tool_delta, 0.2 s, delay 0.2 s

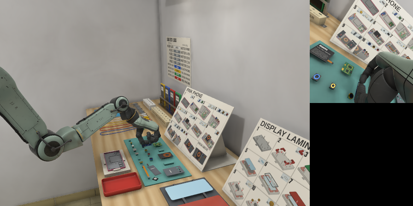R -53 557 1123, 3 100 1, 98 -3 22, 0, tips 23 45 129, 25 67 131, 8 54 78, -13 51 70. Camera 603, -2 29 96, 100 5 0

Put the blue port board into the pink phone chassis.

R510410498501501501500t501504498i501497498m500500500r500500500
